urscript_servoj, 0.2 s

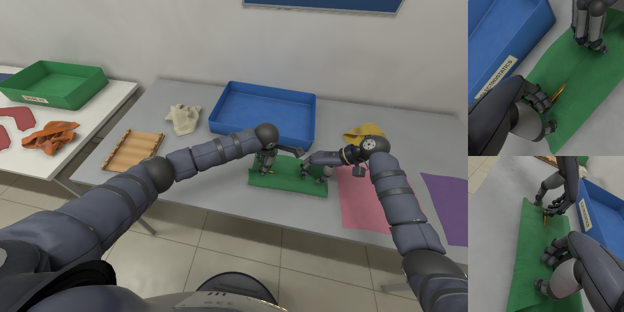R joints 31 28 -20 77 70 -85 -51, 536 -207 45, -16 7 -98, 38 93 0, 31, tips 15 24 124, 21 70 125, 4 70 125, -12 70 122, -27 72 109. L joints 53 7 -67 76 37 -81 43, 541 -36 45, -29 9 -95, -91 27 31, 23, tips 15 -28 124, 21 -66 125, 4 -66 125, -13 -67 122, -28 -69 109. Torso joints 794. Base. Head 10 52. Camera 124 13 648, 60 11 -79, 17 -98 0
servoj([0.5349, 0.4863, -0.3550, 1.3501, 1.2158, -1.4836, -0.8979]) # right
rq_move(173) # right
set_thumb([0.015, 0.024, 0.124]) # right
set_index([0.021, 0.070, 0.125]) # right
set_middle([0.004, 0.070, 0.125]) # right
set_ring([-0.012, 0.070, 0.122]) # right
set_little([-0.027, 0.072, 0.109]) # right
servoj([0.9192, 0.1270, -1.1779, 1.3290, 0.6433, -1.4110, 0.7574]) # left
rq_move(193) # left
set_thumb([0.015, -0.028, 0.124]) # left
set_index([0.021, -0.066, 0.125]) # left
set_middle([0.004, -0.066, 0.125]) # left
set_ring([-0.013, -0.067, 0.122]) # left
set_little([-0.028, -0.069, 0.109]) # left
set_torso([0.794])
set_base([0.000, 0.000, 0.0000])
set_head([0.1753, 0.9092])

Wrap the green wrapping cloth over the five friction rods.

servoj([0.5331, 0.4898, -0.3529, 1.3500, 1.2184, -1.4849, -0.9012]) # right
rq_move(149) # right
set_thumb([0.015, 0.019, 0.124]) # right
set_index([0.021, 0.075, 0.125]) # right
set_middle([0.004, 0.074, 0.125]) # right
set_ring([-0.012, 0.075, 0.122]) # right
set_little([-0.027, 0.077, 0.109]) # right
servoj([0.9213, 0.1239, -1.1771, 1.3216, 0.6439, -1.4085, 0.7542]) # left
rq_move(176) # left
set_thumb([0.015, -0.025, 0.124]) # left
set_index([0.021, -0.069, 0.125]) # left
set_middle([0.004, -0.070, 0.125]) # left
set_ring([-0.013, -0.070, 0.122]) # left
set_little([-0.028, -0.072, 0.109]) # left
set_base([0.000, 0.000, -0.0002])
set_head([0.1768, 0.9088])
